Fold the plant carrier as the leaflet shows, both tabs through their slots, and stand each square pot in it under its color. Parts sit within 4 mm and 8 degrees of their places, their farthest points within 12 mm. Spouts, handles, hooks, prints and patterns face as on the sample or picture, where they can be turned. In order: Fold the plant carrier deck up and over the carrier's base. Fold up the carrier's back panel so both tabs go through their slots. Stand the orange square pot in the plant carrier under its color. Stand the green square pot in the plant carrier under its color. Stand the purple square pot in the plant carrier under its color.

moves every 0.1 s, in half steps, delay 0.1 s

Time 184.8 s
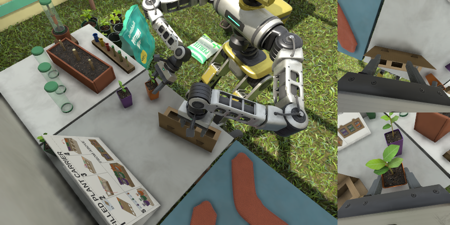C559 R481696405435569468455500590055e482649486 L523679342500600500414500550070e592643332

R529438453500480498500
R541444435500472500500
R550454423500466500500
R554466419498462500500
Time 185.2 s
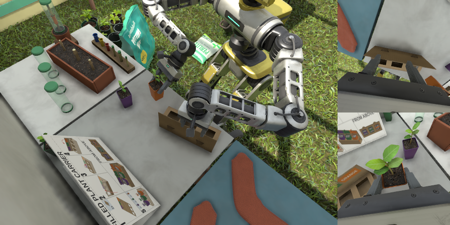C559 R488686393443570457440499580055e483643478 L523679342500600500414500550070e592643332

R554474417498462500500
R554486417500462500500
R554494421500464500500e519490456 L500500500
R545506435498470500500
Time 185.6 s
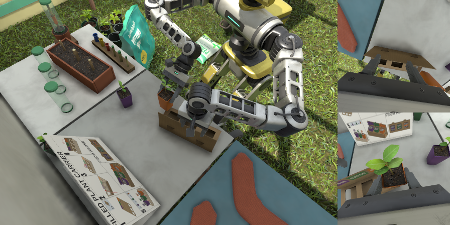C559 R500682376456570443421500561055e487641469 L523679342500600500414500550070e592643332

R535514449498476500500
R521518470500486500500
R510514486500494500500
hold
